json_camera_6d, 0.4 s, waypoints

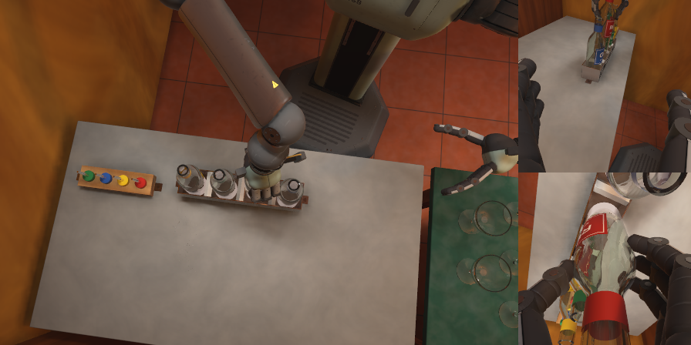R -5 15 961, -9 25 96, 34 92 -20, 57, tips 0 -38 145, 23 31 147, 0 37 147, -23 26 146. L 434 -30 940, -97 12 20, -10 -99 11, 126, tips 0 76 145, 23 -74 147, 0 -74 147, -23 -74 147. Base. Camera 1169, 0 -20 -98
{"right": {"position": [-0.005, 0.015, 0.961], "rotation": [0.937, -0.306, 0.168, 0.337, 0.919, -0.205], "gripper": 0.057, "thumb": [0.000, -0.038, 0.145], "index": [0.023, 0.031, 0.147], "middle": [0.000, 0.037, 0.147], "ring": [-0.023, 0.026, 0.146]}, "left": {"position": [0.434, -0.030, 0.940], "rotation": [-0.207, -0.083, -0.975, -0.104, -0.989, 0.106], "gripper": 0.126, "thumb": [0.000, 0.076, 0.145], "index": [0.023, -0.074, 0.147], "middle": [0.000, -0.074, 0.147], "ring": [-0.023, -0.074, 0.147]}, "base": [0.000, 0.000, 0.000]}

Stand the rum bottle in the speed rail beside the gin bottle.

{"right": {"position": [-0.006, 0.021, 0.984], "rotation": [0.935, -0.319, 0.156, 0.346, 0.919, -0.190], "gripper": 0.043, "thumb": [0.000, -0.007, 0.136], "index": [0.023, 0.013, 0.142], "middle": [0.000, 0.019, 0.144], "ring": [-0.023, 0.009, 0.141]}, "left": {"position": [0.434, -0.030, 0.940], "rotation": [-0.207, -0.083, -0.975, -0.104, -0.989, 0.107], "gripper": 0.126, "thumb": [0.000, 0.076, 0.145], "index": [0.023, -0.074, 0.147], "middle": [0.000, -0.074, 0.147], "ring": [-0.023, -0.074, 0.147]}, "base": [0.000, 0.000, 0.000]}
